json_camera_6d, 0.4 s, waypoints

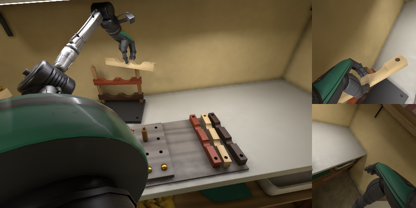R 419 87 158, 6 82 57, 82 -37 44, 96, tips 15 -12 123, 21 106 124, 4 106 125, -13 107 122, -28 104 102. L -126 -208 700, 3 86 50, -41 47 -78, 21, tips 14 -28 124, 24 -64 126, 7 -64 125, -10 -43 56, -22 -42 51. Base. Head 56 33. Camera 519, -6 -82 -57
{"right": {"position": [0.419, 0.087, 0.158], "rotation": [-0.566, -0.446, 0.693, 0.822, -0.365, 0.437], "gripper": 0.096, "thumb": [0.015, -0.012, 0.123], "index": [0.021, 0.106, 0.124], "middle": [0.004, 0.106, 0.125], "ring": [-0.013, 0.107, 0.122], "little": [-0.028, 0.104, 0.102]}, "left": {"position": [-0.126, -0.208, 0.700], "rotation": [0.913, 0.183, -0.366, -0.408, 0.467, -0.784], "gripper": 0.021, "thumb": [0.014, -0.028, 0.124], "index": [0.024, -0.064, 0.126], "middle": [0.007, -0.064, 0.125], "ring": [-0.010, -0.043, 0.056], "little": [-0.022, -0.042, 0.051]}, "base": [0.000, 0.000, 0.000], "head": [0.969, 0.570]}

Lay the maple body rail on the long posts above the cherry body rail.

{"right": {"position": [0.419, 0.087, 0.158], "rotation": [-0.566, -0.446, 0.693, 0.822, -0.365, 0.437], "gripper": 0.096, "thumb": [0.015, -0.012, 0.123], "index": [0.021, 0.106, 0.124], "middle": [0.004, 0.106, 0.125], "ring": [-0.013, 0.107, 0.122], "little": [-0.028, 0.104, 0.102]}, "left": {"position": [-0.194, -0.237, 0.728], "rotation": [0.990, 0.030, -0.141, -0.135, 0.528, -0.838], "gripper": 0.006, "thumb": [0.016, -0.046, 0.118], "index": [0.022, -0.054, 0.123], "middle": [0.006, -0.057, 0.123], "ring": [-0.011, -0.042, 0.056], "little": [-0.021, -0.042, 0.051]}, "base": [0.000, 0.000, 0.000], "head": [0.968, 0.570]}
